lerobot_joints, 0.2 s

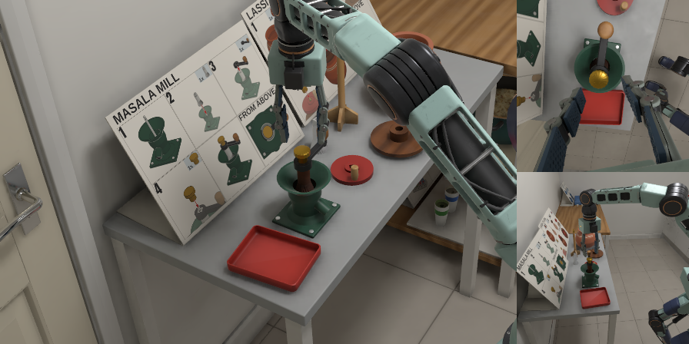R joints -16 42 -38 66 24 80 34, 622 -47 222, 0 0 -100, -79 -61 0, 57. Torso joints 328. Camera -358 805 1202, 62 -46 -64, -65 -75 -9
{"j1.pos": -15.9, "j2.pos": 42.0, "j3.pos": -37.8, "j4.pos": 65.5, "j5.pos": 24.4, "j6.pos": 80.1, "j7.pos": 33.7, "grip.pos": 41, "t1.pos": 327.9}

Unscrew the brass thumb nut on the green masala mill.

{"j1.pos": -16.3, "j2.pos": 44.3, "j3.pos": -38.7, "j4.pos": 66.2, "j5.pos": 26.4, "j6.pos": 77.8, "j7.pos": 32.6, "grip.pos": 41, "t1.pos": 327.6}
